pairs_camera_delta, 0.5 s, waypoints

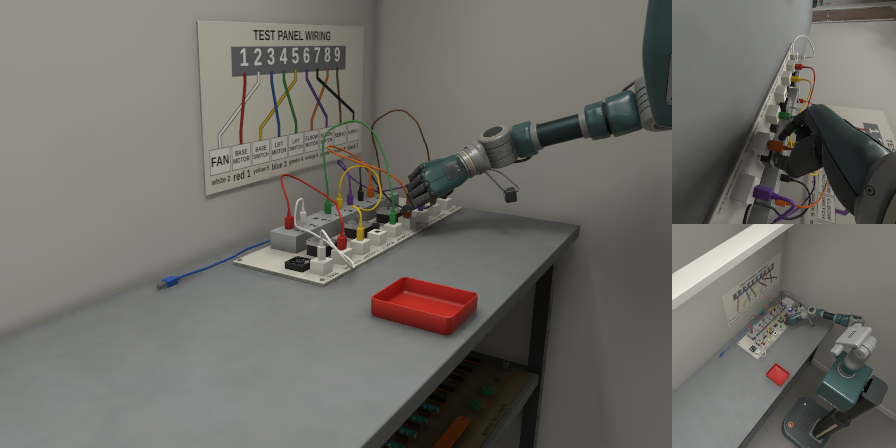R 157 -37 1366, -66 49 57, -58 15 -80, 11, tips 15 29 124, 18 65 126, 7 45 63, -10 43 56, -22 42 51. Base. Camera 399, 1 -96 -28

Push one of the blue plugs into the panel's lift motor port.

position x=+24 y=-19 z=-25 rotation rx=+0.7 ry=+1.2 rz=-0.7 grip=+4 thumb thumb_x=+0 thumb_y=-3 thumb_z=+1 index index_x=-2 index_y=+3 index_z=+0 middle middle_x=-1 middle_y=-1 middle_z=+10 ring ring_x=+0 ring_y=-1 ring_z=+7 little little_x=+1 little_y=-2 little_z=+7 | base forward=+0 left=+0 turn_left=+0.0
